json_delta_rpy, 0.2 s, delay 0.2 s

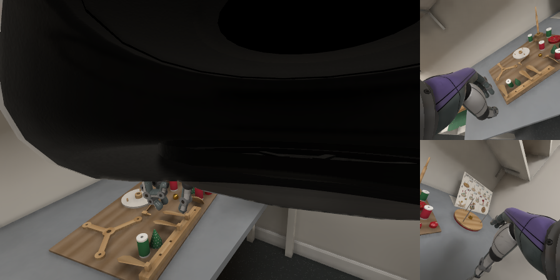R 490 -399 172, 27 -32 -91, 59 -69 42, 96, tips 15 -12 123, 21 106 124, 4 106 125, -13 107 122. L 539 117 242, 1 0 -100, -100 -7 -1, 30, tips 15 -24 124, 24 -70 125, 6 -70 125, -10 -40 66. Base. Camera 276 419 501, 47 -82 -33, -87 -49 -4

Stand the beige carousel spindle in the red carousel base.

{"base": {"forward": 14.8, "left": -18.9, "turn_left": -0.2}}
